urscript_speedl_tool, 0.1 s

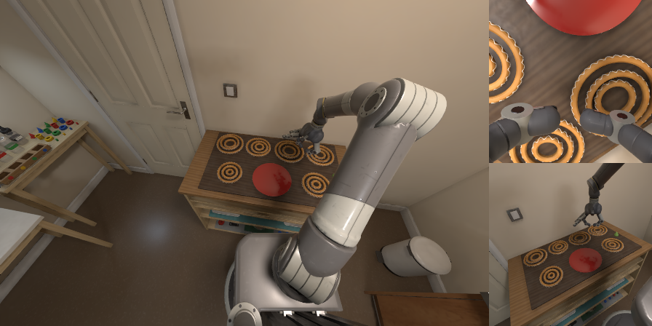R 332 682 622, -6 100 6, -61 -9 79, 17, tips 0 -22 158, 30 125 157, 0 19 160, -30 125 157. Base. Camera 871, 0 79 61, 100 0 0

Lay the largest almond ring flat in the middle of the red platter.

speedl(in_tool([-0.027, 0.055, 0.162, -0.09, -0.07, 0.70]), a=5)
rq_move(226)
set_thumb([0.000, 0.000, 0.000])
set_index([0.000, 0.000, 0.000])
set_middle([0.000, 0.000, 0.000])
set_ring([0.000, 0.000, 0.000])
set_base([0.000, 0.000, 0.00])
